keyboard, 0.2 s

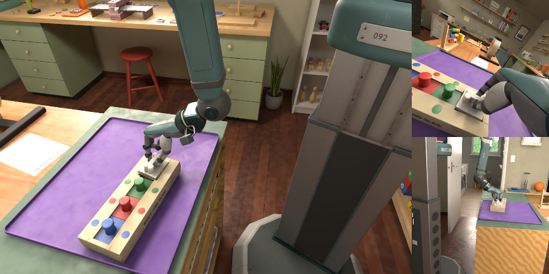R -151 490 492, -27 94 -18, -87 -16 47, 2, tips 16 34 125, 16 58 126, 7 44 64. Base. Camera 568, -2 64 76, 100 2 0

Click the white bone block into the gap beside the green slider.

> f2 w1 l3 x2 thumb 1 0 -1 middle 0 1 -1
